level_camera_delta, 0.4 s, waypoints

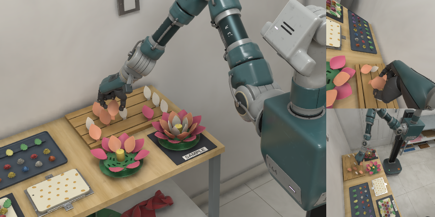R -209 903 1326, -2 99 17, -98 -6 21, 23, tips 15 20 124, 15 73 125, 7 44 64, -10 41 58, -22 41 52. Base. Camera 1035, -3 57 82, 100 5 0

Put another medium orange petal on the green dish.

R520500458502573501485t499507499i500494499m500500500r500500500l501499501 B500500500
